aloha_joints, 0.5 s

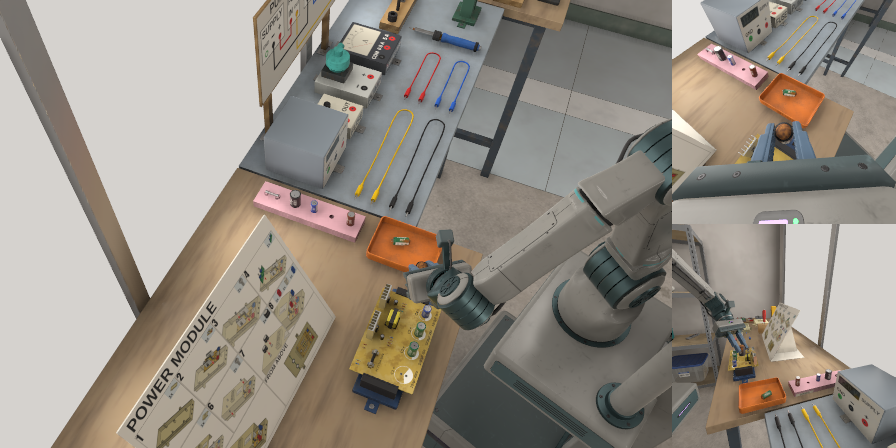R joints -66 11 -3 125 131 -65 127, 354 245 141, 56 -43 -71, -57 -82 5, 23. Torso joints 386. Camera 115 844 1140, 35 -46 -82, -76 -65 5
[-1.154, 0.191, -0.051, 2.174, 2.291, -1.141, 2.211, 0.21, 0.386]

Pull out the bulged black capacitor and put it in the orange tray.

[-1.043, 0.275, -0.244, 2.237, 2.309, -0.949, 2.309, 0.00, 0.386]
